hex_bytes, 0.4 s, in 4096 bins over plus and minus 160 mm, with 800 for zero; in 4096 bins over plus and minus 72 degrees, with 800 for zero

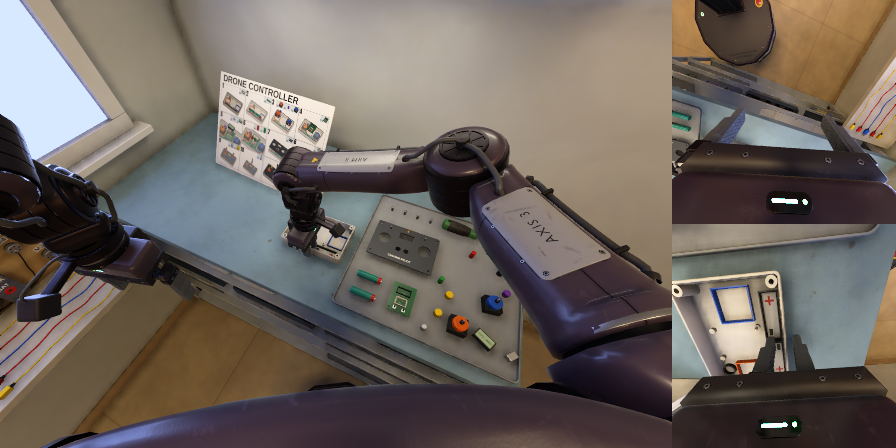R -70 622 384, 0 100 1, -41 1 -91, 24. L -302 417 181, 0 100 0, -99 0 15, 110. Base. Head -5 53. Camera 649, 0 80 60, 100 0 0

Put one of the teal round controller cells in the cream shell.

82C802759800800800C73800800800800800800000800800800800800
